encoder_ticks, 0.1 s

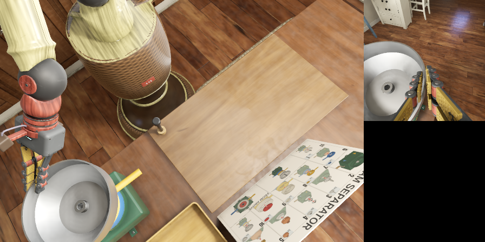R joints 28 -6 26 113 -77 27 -81, 481 -402 341, 31 -66 -69, -89 -45 3, 8. Torso joints 191. Camera 764 -96 939, -34 10 -94, 54 83 -11
2366,1976,2347,3329,1175,2359,1131,8,191

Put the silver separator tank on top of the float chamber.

2366,1979,2344,3329,1181,2359,1126,30,191
